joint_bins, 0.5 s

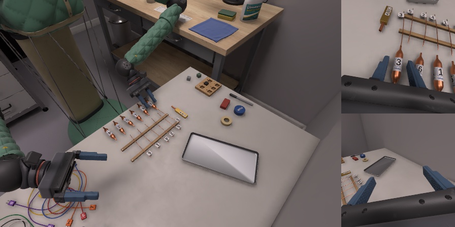R joints 5 24 7 107 -103 52 -64, 782 -342 228, 74 63 -21, 67 -70 25, 110. L joints 44 40 -97 119 -8 -77 -86, 580 66 18, 74 -5 -67, -8 -100 0, 41. Torso joints 767. Camera 1058 -369 717, -39 49 -78, 79 61 -2

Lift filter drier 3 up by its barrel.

128 128 128 128 128 128 128 255 128 128 128 128 129 129 128 3 128
